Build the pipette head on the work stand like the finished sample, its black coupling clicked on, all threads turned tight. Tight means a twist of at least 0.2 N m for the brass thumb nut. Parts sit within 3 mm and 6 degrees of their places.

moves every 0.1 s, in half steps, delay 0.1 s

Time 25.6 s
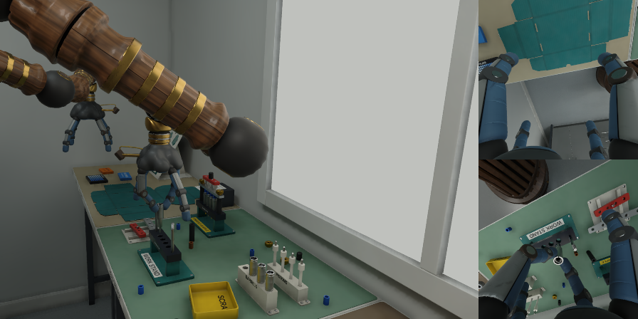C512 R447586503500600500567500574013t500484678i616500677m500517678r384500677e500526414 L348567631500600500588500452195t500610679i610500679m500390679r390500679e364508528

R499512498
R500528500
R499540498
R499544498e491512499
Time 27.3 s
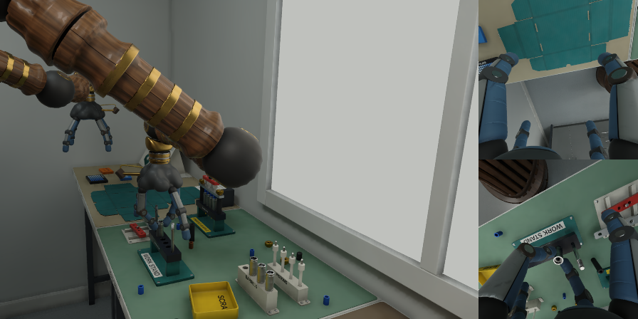C512 R447599503500600500567500574018t500481678i616500677m500519678r384500677e497530412 L348567631500600500588500452195t500610679i610500679m500390679r390500679e364508528

R502446495t500494500i515500492m500506500r485500492
R520428485t500493500i517500491m500507500r483500491e523468497
R543420472t500496501i517500490m500505501r483500490e533460480
R565432458i516500489m500502501r484500489e534464456
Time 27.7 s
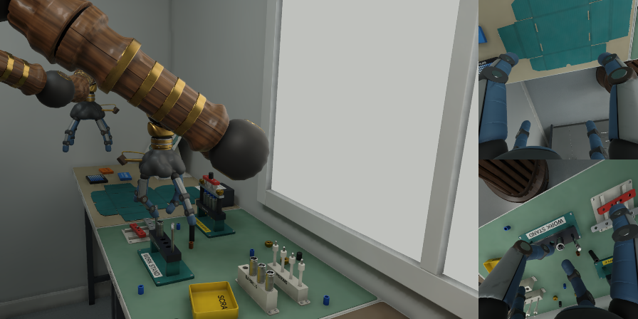C512 R450586501500600501567499574030t500475678i630500670m500524678r370500670e500526411 L348567631500600500588500452195t500610679i610500679m500390679r390500679e364507528

R582454447i513500490r487500490e532470435
R593474441i509500492r491500492e527474422
R594486438i504500496r496500496e519478419
R594494438i504500496r496500496e515478420
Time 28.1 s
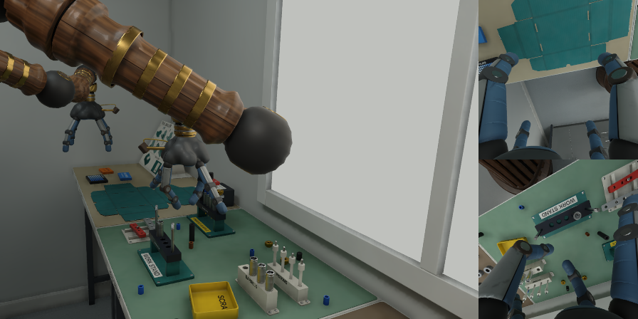C512 R472577489500600501567499574032t500474679i641500662m500526679r359500662e508518391 L348567631500600500588500452195t500610679i610500679m500390679r390500679e364507528

R593502441i503500497r495500496e510480425
R593508443e506482429
R591512443r495500496e501484433
R591520442i503500497r498500498e497488439
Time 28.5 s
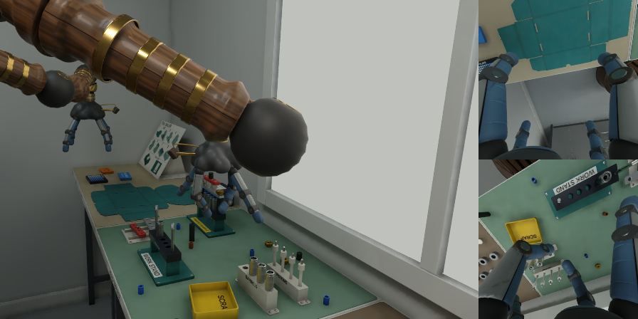C512 R493579476500600501567500574032t500474679i640500663m500526679r354500658e509515372 L348567631500600500588500452195t500610679i610500679m500390679r390500679e364507528

R587530443i503500497e494492444
R578548449i503500497e489502457
R565562458i503500497r498500498e485512469
R539564473i505500496e486518486
